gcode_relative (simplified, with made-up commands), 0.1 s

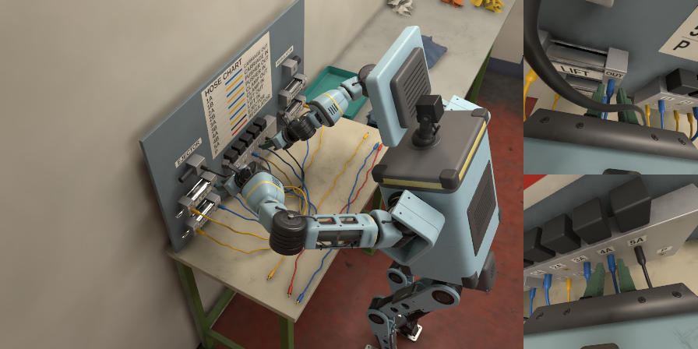R 677 -20 159, 76 10 -64, 0 -99 -16, 22. L 673 280 210, 77 0 -64, 0 -100 0, 22. Base. Camera -133 1167 1489, 40 -56 -72, -85 -53 -6

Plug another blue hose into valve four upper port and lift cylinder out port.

T1 G91 G1 X-17.6 Y-1.7 Z11.6 A-0.4 B-0.2 C-1.0 S22.2
T2 G91 G1 X-21.4 Y5.4 Z4.3
